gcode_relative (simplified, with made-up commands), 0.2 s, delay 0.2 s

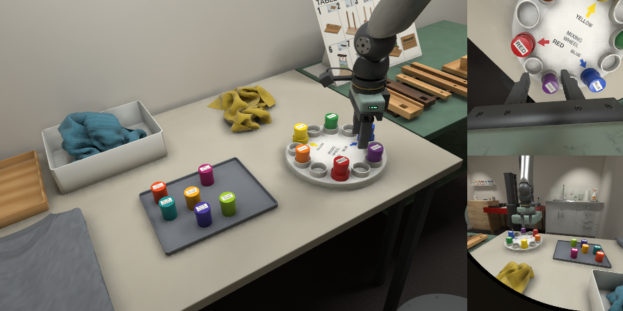R 158 -342 868, 1 -1 -100, -53 -85 0, 50. Base. Camera 715 156 1361, -34 -73 -60, -87 48 -9

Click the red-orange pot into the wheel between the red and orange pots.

G91 G1 X44.6 Y-17.6 Z0.4 A-0.4 B-0.6 C-2.2 S50.4
